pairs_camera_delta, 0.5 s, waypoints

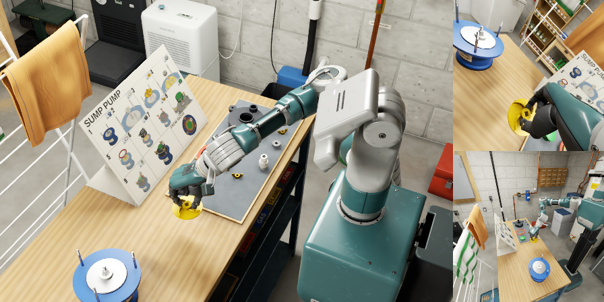R -104 137 1392, 2 71 70, -98 -14 16, 11, tips 15 28 124, 15 64 125, 7 44 67, -10 42 60, -22 40 54. Base. Camera 1194, -1 -72 -70

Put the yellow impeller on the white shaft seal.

position x=-133 y=+51 z=-157 rotation rx=-0.6 ry=-20.0 rz=-19.2 grip=-11 thumb thumb_x=+0 thumb_y=+4 thumb_z=-1 index index_x=+0 index_y=-4 index_z=-1 middle middle_x=+0 middle_y=+0 middle_z=+0 ring ring_x=+0 ring_y=+0 ring_z=+0 little little_x=+0 little_y=+0 little_z=+0 | base forward=+0 left=+0 turn_left=+0.0
